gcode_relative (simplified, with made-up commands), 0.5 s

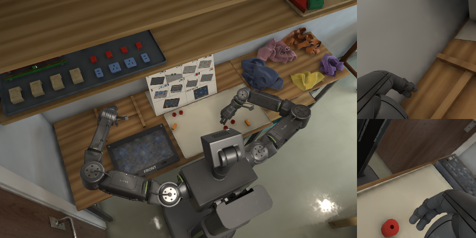R 359 -291 56, 0 0 -100, -25 97 0, 35, tips 13 16 104, 20 63 106, 5 63 105, -8 34 56, -18 32 50. L 599 284 124, 0 0 -100, -97 25 0, 81, tips 13 11 103, 20 -89 104, 5 -90 105, -9 -33 55, -18 -33 50. Base. Camera -126 304 1362, 41 -23 -88, -42 -91 4

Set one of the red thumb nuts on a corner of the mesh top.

T1 G91 G1 X-22.7 Y7.9 Z-22.0 A-0.4 B-0.2 C-7.1 S34.6
T2 G91 G1 X0.0 Y0.0 Z0.0 A0.0 B0.0 C0.0 S80.5
